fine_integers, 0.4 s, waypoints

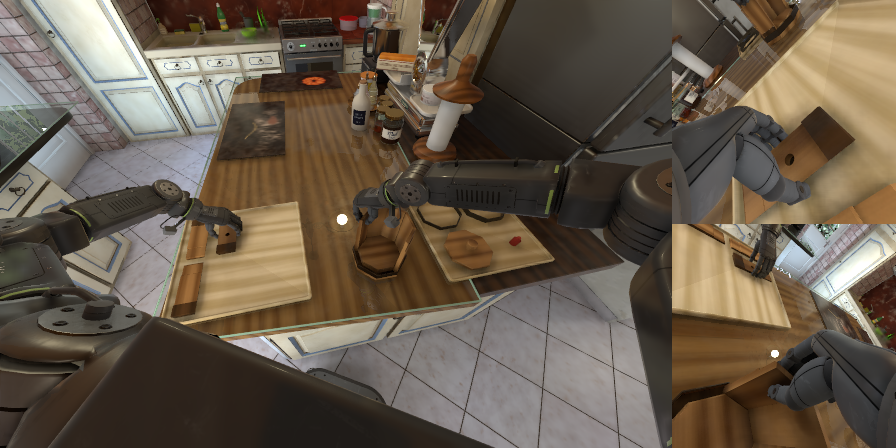R 512 71 138, 5 -1 -100, 29 96 0, 3, tips 13 29 104, 20 44 105, 6 45 105, -9 36 47, -19 35 43. L 418 482 18, 1 0 -100, -50 87 -1, 53, tips 13 -5 104, 18 -71 105, 3 -70 105, -11 -71 102, -23 -69 92. Base. Head 18 52. Camera 125 25 611, 58 19 -79, 31 -95 0
51180,7127,13808,4535,30568,-75,334,1345,2881,10432,2046,4446,10508,616,4503,10524,-885,3605,4724,-1853,3497,4266,41809,48223,1772,-8083,30311,-73,5263,1322,-478,10429,1773,-7051,10522,302,-6952,10497,-1052,-7148,10230,-2281,-6937,9228,0,0,0,3124,9087

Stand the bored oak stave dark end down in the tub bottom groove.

51190,7102,13721,4545,30583,-118,0,1463,4105,10023,1879,3932,10310,517,3877,10227,-902,3625,4720,-1827,3497,4258,41803,48245,1683,-8091,30323,-35,3435,1387,-2002,10351,1778,-6272,10431,301,-6505,10403,-1051,-6906,10232,-2263,-6615,9129,-2,11,-2,3113,9075
